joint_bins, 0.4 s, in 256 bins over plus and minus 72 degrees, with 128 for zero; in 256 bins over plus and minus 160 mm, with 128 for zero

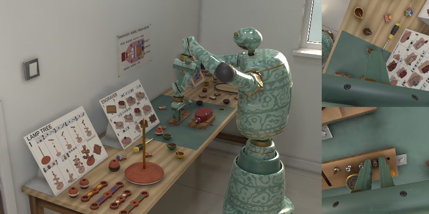R joints 97 6 -108 77 114 -84 111, 518 6 29, 0 1 -100, 26 97 1, 14. L joints 152 59 -112 111 151 -129 3, 457 336 375, 20 18 -96, 98 -1 20, 0. Torso joints 248. Base. Camera 117 2371 1079, 20 -91 -38, -98 -21 1

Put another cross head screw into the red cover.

128 128 128 128 128 128 128 19 128 128 128 128 128 128 128 1 128 128 128 128
